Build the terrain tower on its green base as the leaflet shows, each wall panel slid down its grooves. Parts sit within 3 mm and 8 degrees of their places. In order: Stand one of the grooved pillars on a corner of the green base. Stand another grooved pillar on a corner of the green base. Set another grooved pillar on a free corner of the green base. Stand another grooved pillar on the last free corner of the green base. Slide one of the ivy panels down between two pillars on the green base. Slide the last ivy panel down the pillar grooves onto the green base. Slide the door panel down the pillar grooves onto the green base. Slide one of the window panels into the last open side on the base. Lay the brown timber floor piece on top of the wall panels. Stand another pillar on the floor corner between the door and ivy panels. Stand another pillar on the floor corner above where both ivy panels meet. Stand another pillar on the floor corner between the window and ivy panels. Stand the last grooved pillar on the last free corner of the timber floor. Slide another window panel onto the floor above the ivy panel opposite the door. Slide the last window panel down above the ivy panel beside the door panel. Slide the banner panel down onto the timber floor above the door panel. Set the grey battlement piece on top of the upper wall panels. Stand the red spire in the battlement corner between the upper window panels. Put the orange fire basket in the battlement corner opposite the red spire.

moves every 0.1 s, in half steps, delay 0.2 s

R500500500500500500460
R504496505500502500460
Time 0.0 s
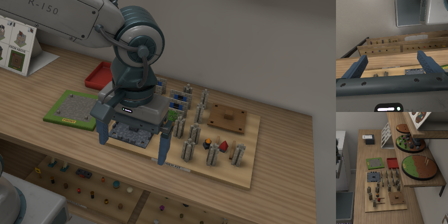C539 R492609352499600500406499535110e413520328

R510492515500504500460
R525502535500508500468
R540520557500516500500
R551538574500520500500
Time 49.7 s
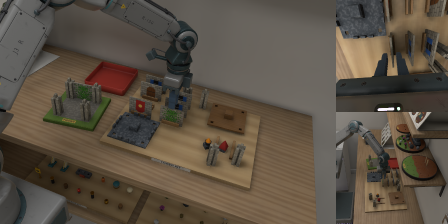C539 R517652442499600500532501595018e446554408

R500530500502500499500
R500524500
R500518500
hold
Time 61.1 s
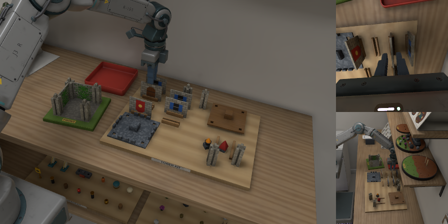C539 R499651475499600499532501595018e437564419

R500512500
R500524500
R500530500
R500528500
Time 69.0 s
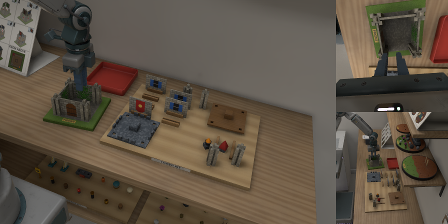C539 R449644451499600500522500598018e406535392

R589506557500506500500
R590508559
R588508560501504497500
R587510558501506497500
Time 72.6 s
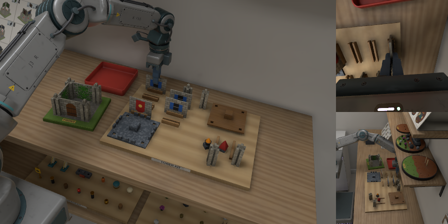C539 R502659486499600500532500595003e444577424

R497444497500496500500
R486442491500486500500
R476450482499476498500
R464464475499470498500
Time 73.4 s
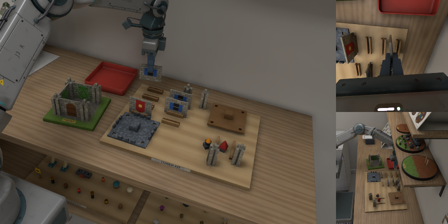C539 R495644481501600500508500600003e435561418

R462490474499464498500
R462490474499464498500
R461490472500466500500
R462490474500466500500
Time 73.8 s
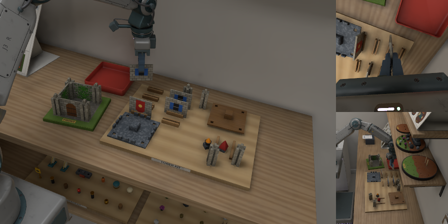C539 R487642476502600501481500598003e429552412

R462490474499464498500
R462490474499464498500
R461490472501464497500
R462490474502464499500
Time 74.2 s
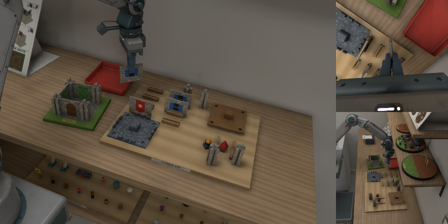C539 R478639469503600502454500589003e425545406

R462490474500466500500
R462492474500466500500
R462492474501464497500
R462490474501464497500e483474464
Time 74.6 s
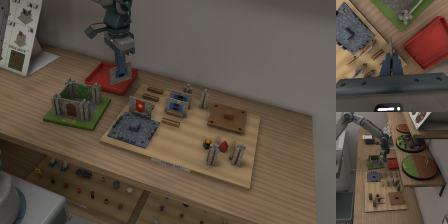C539 R469637464503600504433499574003e422538398

R462490474500464500500e484476465
R460490475500466500500
R461492472502466499500
R461494472502464499500
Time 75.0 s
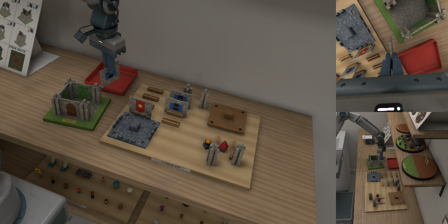C539 R462636459503600505417500556003e419533390

R462496474500464500500
R463504476500466500500
R466510479502470499500
R474518484502478499500
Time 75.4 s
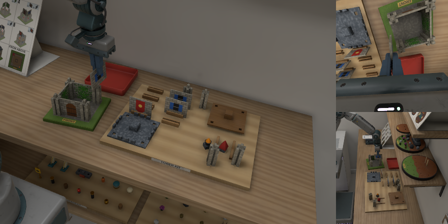C539 R454634454502600507406500534003e418529383

R486520491500488500500
R494514496
R500506500
hold
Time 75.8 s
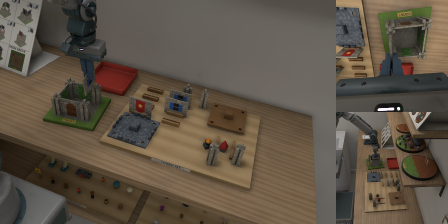C539 R449638451501600508402500520003e418528381

hold
R500508500
R502516499
R502518499
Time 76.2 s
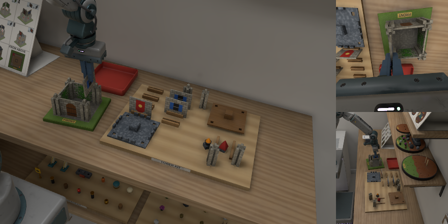C539 R450638451501600508402500520003e418528382

R500514500
R499510498
R499510498
R501510497
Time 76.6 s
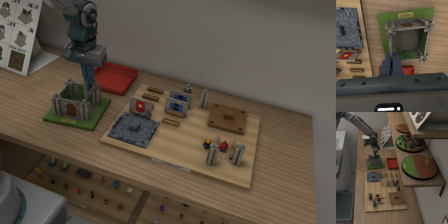C539 R450642451501600508402500521003e418529384

R502510499
R500510500498500501500
R501510502496500501500
R501514504493500503500
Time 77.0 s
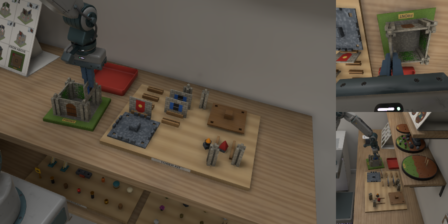C539 R450644451501600508402500521003e418530385

R501518504490500502500
R500528504490500502500
R500534504
R501540502496500501500
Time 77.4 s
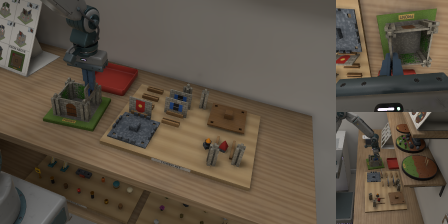C539 R450647451500600502402499521003e419533390

R500540500
R500536500
R500526500
R499518498
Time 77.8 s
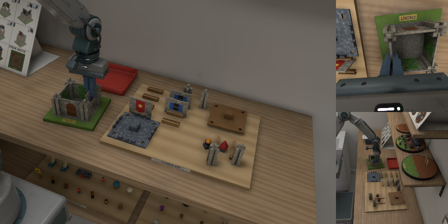C539 R450656452499600500402499521003e420536396

R500510500
hold
hold
R500502500500500500515
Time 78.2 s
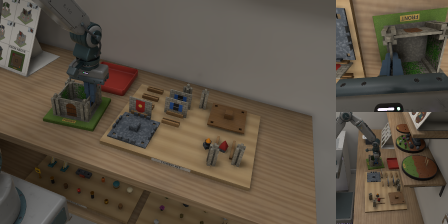C539 R450659452499600500402499521003e420537397

hold
R500500500
hold
hold
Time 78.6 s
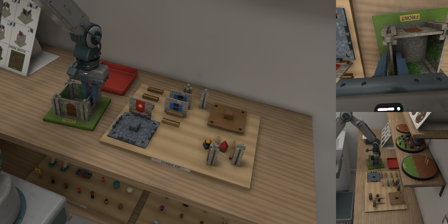C539 R450659452499600500402499521018e420538397

hold
R500486500500500500524
R502468499
R506444500
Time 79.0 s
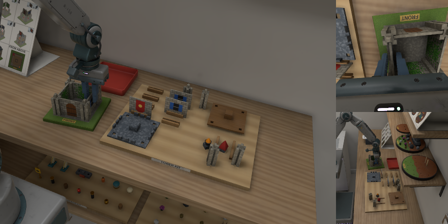C539 R450658452499600500402499521029e420537397

R515434500502500499500
R546444501504500499500
R580464501508502499500
R604486502510502498500
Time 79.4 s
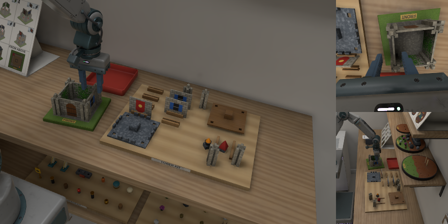C539 R454646452499600501402499520042e421533390

R612500501510502498500e544514513
R613506503509502496500
R613508503509502496500
R612506501510502498500
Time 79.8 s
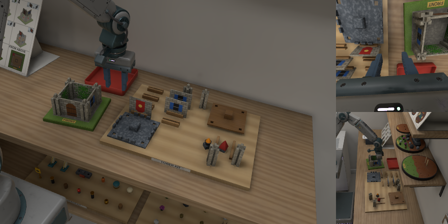C539 R476645452501600508402499522042e430535392

R612506501512502497500
R613506503512502497500
R613506503511502496500
R615506502511502496500
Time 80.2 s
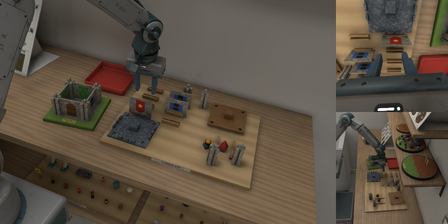C539 R500647453502599516403499523042e443540394

R613506503512502497500
R613506503510502498500
R613506503509502496500
R611504503511502496500
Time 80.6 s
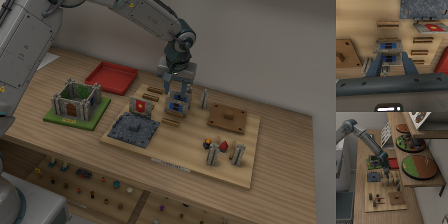C539 R524648453504597523403498525042e458548395

R613504503512502497500e567556501
R615506502512502497500
R611510503511502496500
R602520503509502496500
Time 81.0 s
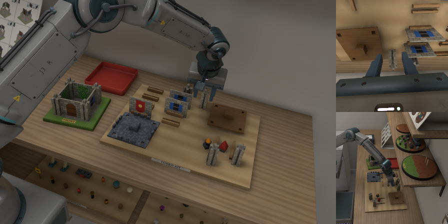C539 R548649454506595531403498526042e473560395

R587532502509502496500
R557540503
R526534500
R504518500
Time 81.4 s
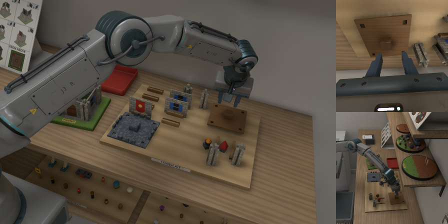C539 R566656454509593536404498527042e486575393

hold
hold
hold
hold
R500512500
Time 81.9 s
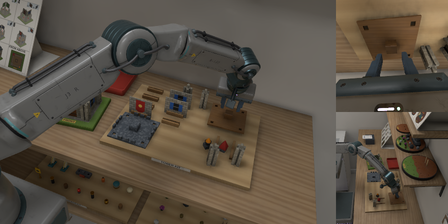C539 R566658454509593536404499527042e486577393

R502524499
R502532499
R501528502502502499500
R500524500
R500516500
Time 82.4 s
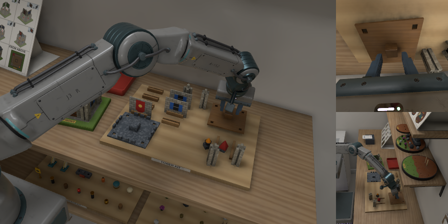C539 R567662454509593536404499527042e487579394

R500510500
hold
hold
hold
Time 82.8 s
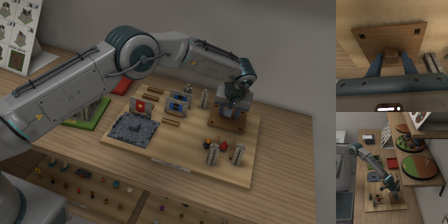C539 R567665454510592537404499528042e488580394

R499498498500500500460
R499498498500500500460
R500500500500500500475
hold
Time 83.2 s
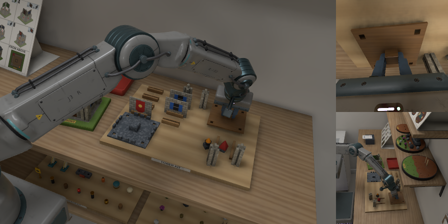C539 R566665454510592537404499528025e488580394

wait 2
R500498500
R500494500
R500484500
R499460498
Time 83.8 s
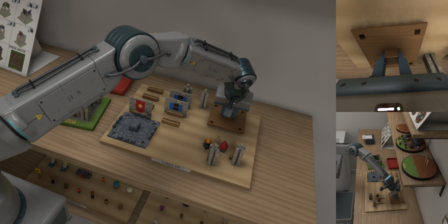C539 R567665454510592537404499528025e488580394

R499434498
R497414499
R492408501
R465424503
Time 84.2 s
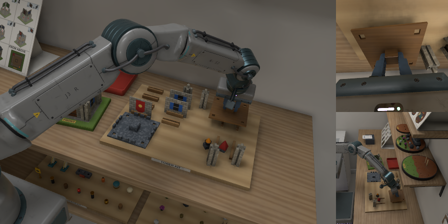C539 R566651454510592537404499528025e486574392

R434446502500498500500
R407470505
R394488503498498501500e426422499
R387498504499498503500e426430499
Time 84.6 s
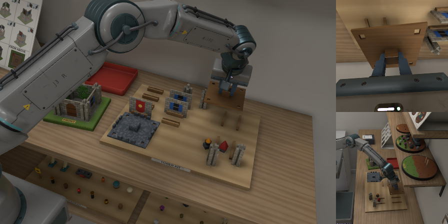C539 R552641455510592537404499527025e476559391

R388498506
R390498505500498500500
R389500503500496500500
R387500504
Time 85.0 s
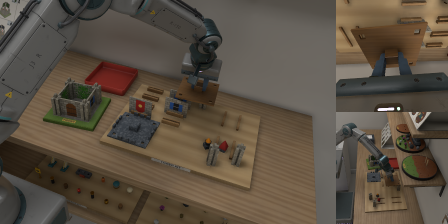C539 R531641456509592537403499526025e461546390

R388498506
R388498506498498501500
R388498506498496501500
R390498505
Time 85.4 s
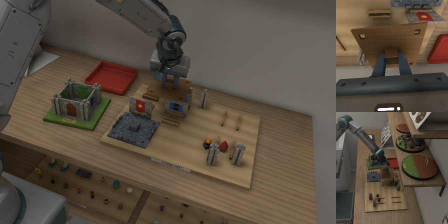C539 R508640457509593537403499524025e448537386

R390498505500498500500
R388500506501498502500
R388500506
R391498507500498500500
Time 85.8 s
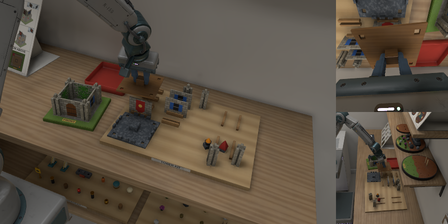C539 R484640458508593537403499523025e436531382

R388498506500496500500
R388498506
R390500505
R395502505500498500500
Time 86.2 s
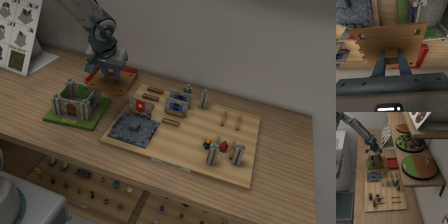C539 R461640459507593537402499521025e425527379

R401506505e452498493
R431512504500498500500e464502501
R460516501
R486512501
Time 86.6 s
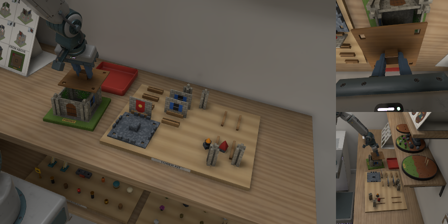C539 R441641460507593537402500520025e416526377

hold
hold
hold
R499498498
R499500492
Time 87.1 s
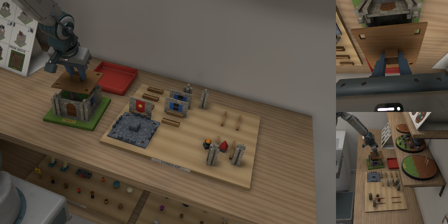C539 R439643460507593537402500520025e415527378

R497502488
R499502487
R498504490
R498504490
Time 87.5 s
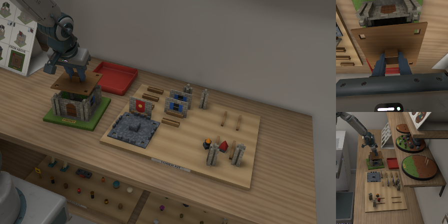C539 R439643458507593537402500519025e415526377

R498506490
R498506490
R499508492
R500508494
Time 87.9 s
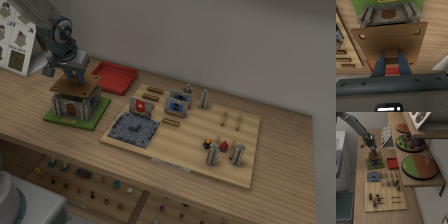C539 R439644456507593537402500520025e416526376

R499510496
R499512498
R501512497
R501512497
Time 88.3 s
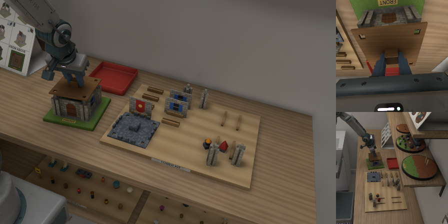C539 R438647455507593537402500519025e416526377

R499512498
R500512500
R500510500
R500508500
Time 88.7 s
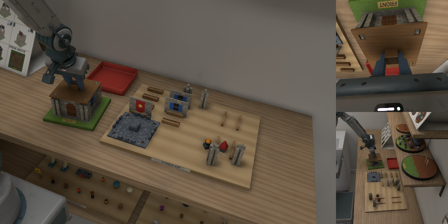C539 R438649455507593537402500520025e417527379

R500506500
hold
hold
hold
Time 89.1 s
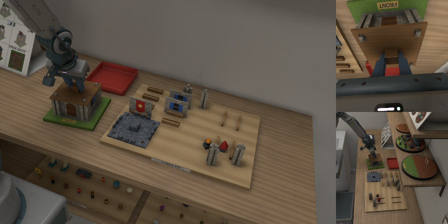C539 R438651455507593537402499520025e418528380

R500500500500500500510
hold
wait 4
R500486500
R500470500
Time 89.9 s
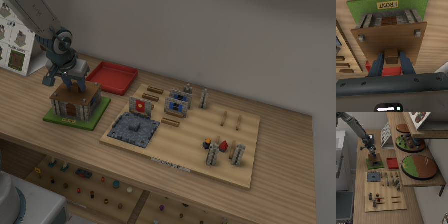C539 R438651455507593537402499520035e418528380

R502448499
R511436500
R540444503498500501500
R570462509496502501500
